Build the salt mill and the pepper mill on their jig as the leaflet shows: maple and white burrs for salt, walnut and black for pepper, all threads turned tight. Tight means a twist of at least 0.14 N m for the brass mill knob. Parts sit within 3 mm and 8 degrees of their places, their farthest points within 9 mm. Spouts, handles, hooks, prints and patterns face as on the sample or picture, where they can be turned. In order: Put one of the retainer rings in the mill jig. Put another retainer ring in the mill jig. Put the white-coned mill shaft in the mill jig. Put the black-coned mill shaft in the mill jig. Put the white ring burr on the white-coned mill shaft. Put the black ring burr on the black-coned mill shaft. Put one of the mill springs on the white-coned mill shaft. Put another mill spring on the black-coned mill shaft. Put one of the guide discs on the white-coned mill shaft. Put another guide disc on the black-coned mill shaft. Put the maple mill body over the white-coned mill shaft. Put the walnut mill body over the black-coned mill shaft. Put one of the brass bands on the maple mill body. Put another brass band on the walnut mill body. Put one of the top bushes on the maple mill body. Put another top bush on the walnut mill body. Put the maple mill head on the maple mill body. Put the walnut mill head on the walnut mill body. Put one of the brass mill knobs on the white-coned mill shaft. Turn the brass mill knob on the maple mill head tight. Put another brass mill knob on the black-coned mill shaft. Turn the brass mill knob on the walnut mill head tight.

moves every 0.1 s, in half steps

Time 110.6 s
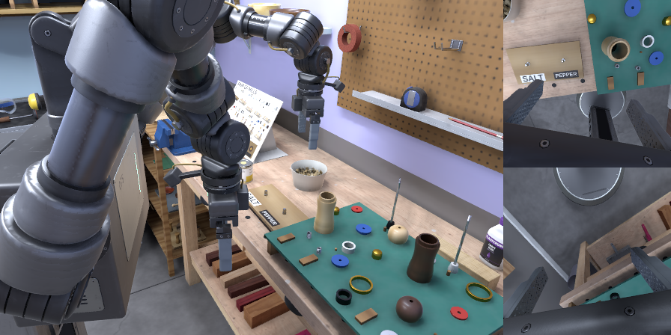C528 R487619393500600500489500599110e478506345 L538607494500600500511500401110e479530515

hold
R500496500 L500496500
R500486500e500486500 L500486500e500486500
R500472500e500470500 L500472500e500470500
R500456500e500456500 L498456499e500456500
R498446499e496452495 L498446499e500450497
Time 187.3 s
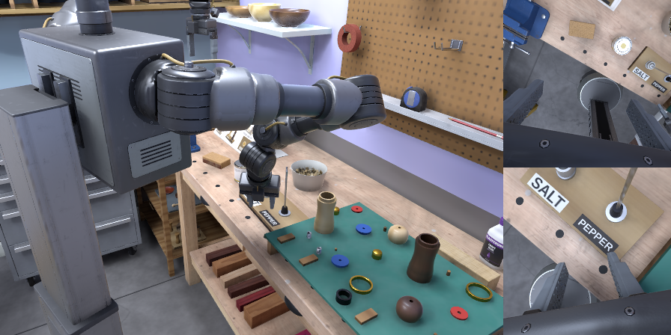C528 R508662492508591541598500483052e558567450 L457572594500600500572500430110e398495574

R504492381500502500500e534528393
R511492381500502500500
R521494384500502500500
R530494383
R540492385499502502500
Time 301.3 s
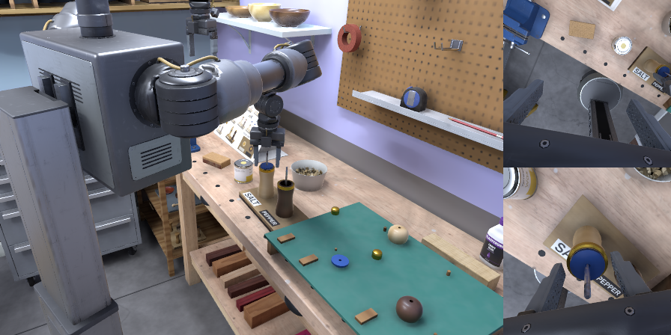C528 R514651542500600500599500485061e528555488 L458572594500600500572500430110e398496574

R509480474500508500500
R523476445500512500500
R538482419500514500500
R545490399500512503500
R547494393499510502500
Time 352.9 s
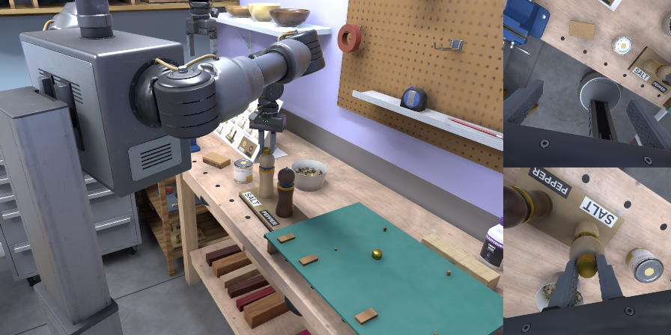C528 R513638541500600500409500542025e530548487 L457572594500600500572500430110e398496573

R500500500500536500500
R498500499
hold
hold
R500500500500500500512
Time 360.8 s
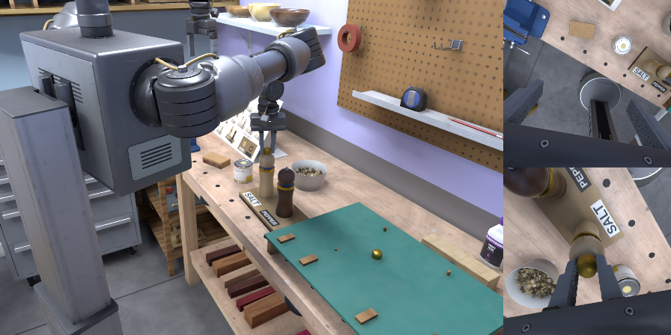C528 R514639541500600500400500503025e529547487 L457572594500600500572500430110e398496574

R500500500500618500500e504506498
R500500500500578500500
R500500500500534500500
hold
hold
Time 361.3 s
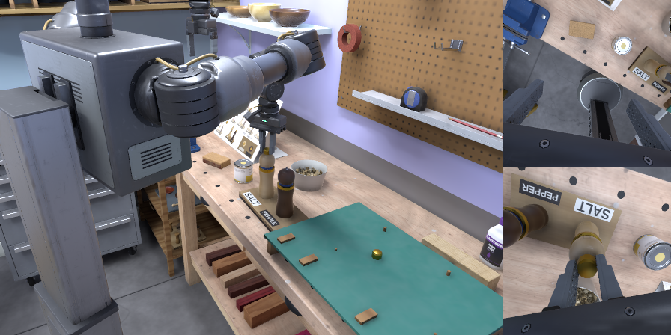C528 R514639541500600499417500555025e530548487 L458572594500600500572500430110e398496574

R498500499500500500512
hold
hold
hold
hold
hold
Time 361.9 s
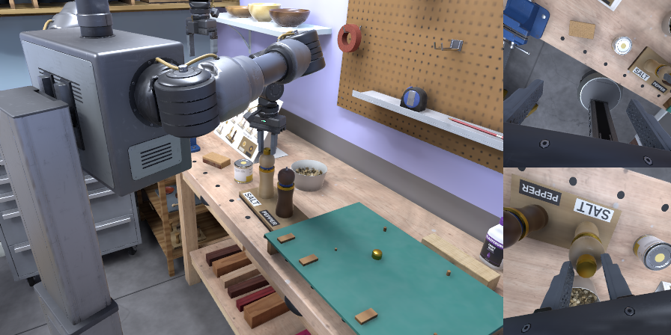C528 R513639541500600499417500555037e530548487 L457572594500600500572500430110e398496574

R500500500500454500500
R500500500500408500500e493476502
R500500500500380500500
R500498500500378500500
R500498500500378500500e488466503
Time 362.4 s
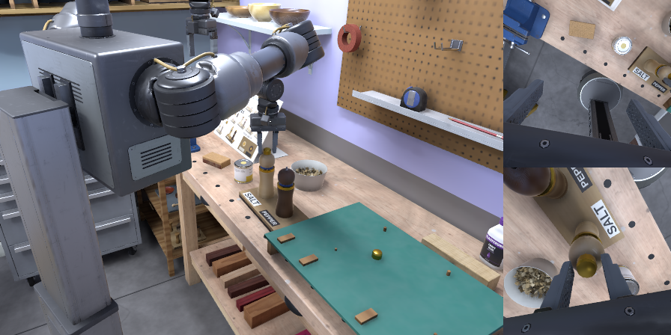C528 R513639541500600499402500481037e528544487 L457572594500600500572500430110e398496574

R500498500502376501500
R500500500500376500500
R498500499500376500500
R500498500500376500500
R501500498500376500500e497492500
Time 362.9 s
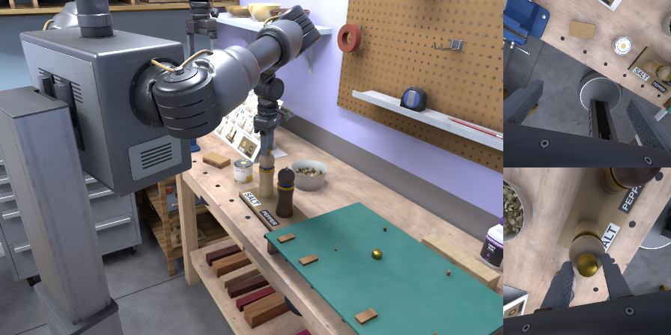C528 R513639541500600500467500406037e525537489 L458572594500600500572500430110e398496574

R500500500500378500500e504504498
R501500498500378500500e504504498
R500498500500376500500e500500500
R500500500500376500500e501500498
R498500499500376500500e503504500
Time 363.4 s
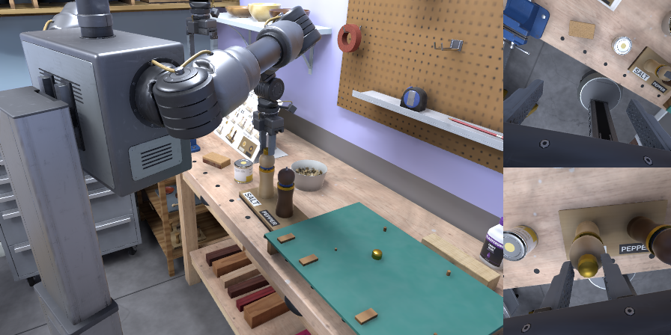C528 R514639541500600500563500423037e525537488 L458572594500600500572500430110e398496574

R500500500500376500500
R500498500500376500500e500498500
R500500500500376500500e501500498
R501500498500376500500e504504498
R500500500500378500500e500500500
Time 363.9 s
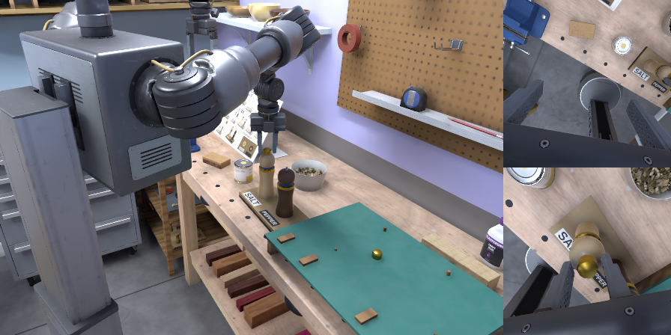C528 R514639541500600500599500515037e525537488 L458572594500600500572500430110e398496574

R500498500500376500500e501498498
R498500499500378500500e501498498
R500500500500376500500e498494499
R500500500500376500500e500500500
R500500500500376500500e500500500
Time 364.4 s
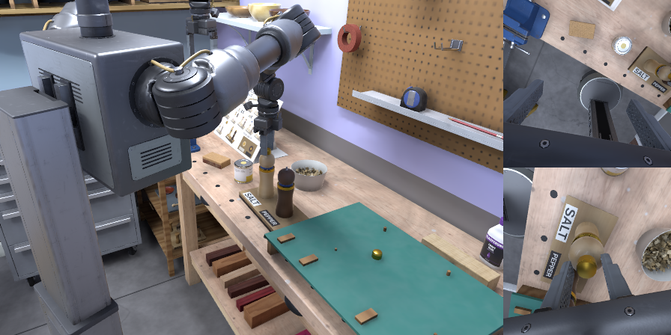C528 R513639541500600500539500592037e525536489 L457572594500600500572500430110e398496574

R501500498500376500500e500498500
R500500500500376500500
R498500499500386500500
R498500499500424500500
R500498500500466500500
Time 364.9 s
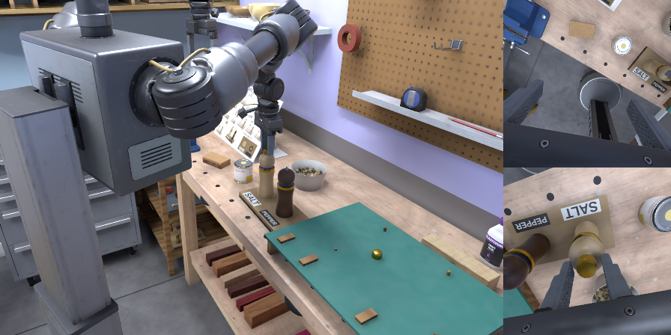C528 R514639541500600500458500591037e523533489 L458572594500600500572500430110e398496574

hold
R500500500500500500500
hold
R500500500500500500463
hold
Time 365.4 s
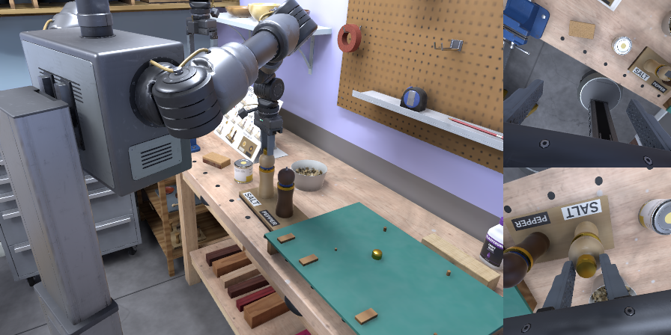C528 R514639541500600500455500589026e522533489 L458572594500600500572500430110e398496574

hold
hold
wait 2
R500500500500546500500
R500500500500592500500
R500500500500622500500
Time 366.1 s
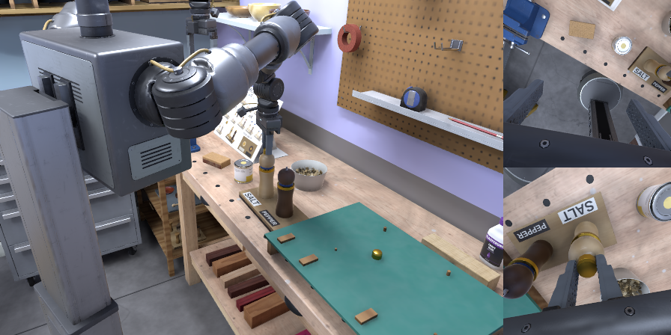C528 R514639541500600500471500596024e524535489 L457572594500600500572500430110e398496574

R501500498500624500500
R500500497500622500500
R498500499500624500500
R498500499500624500500
R500500500500624500500
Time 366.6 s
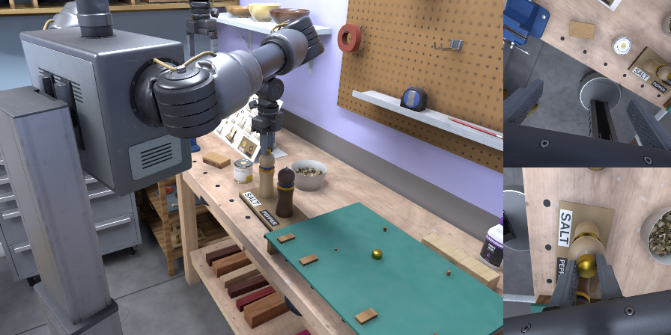C528 R514639541501600500575500567024e528543487 L458572594500600500572500430110e398496574

R500500500500624500500
R500500500502624501500
R498500499502624501500e504512498
R498500499502622501500e501496498
R498500499500622500500e496492502
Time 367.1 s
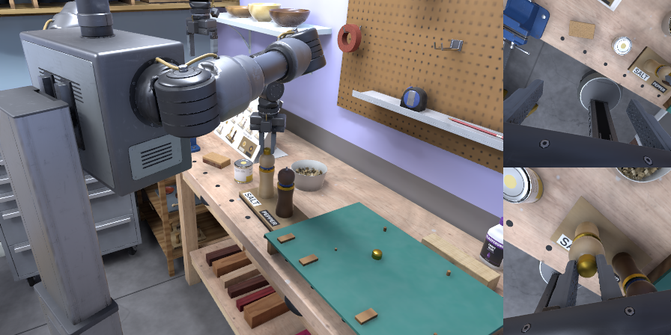C528 R514639541500600500595500470024e530547487 L458572594500600500572500430110e398496574

R498500499500622500500e500500500
R499500502500624500500e500498500
R500500500502624501500
R500500500502624501500e500502500
R500500500502624501500e505500496
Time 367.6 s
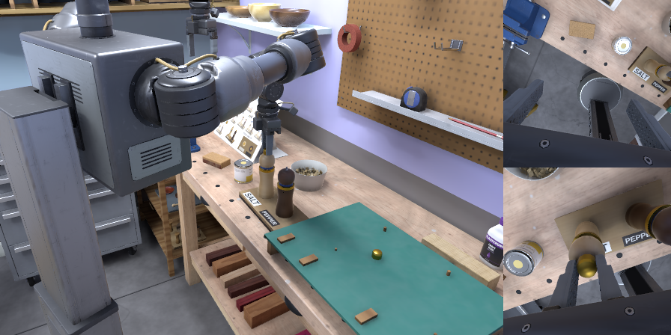C528 R514639541501600500523500403024e530548487 L458572594500600500572500430110e398496574

R500500500502622501500e501494498
R500500500502622501500e501498498
R500500500500624500500
R499500502500626500500e500500500
R500500500500626500500e500500500
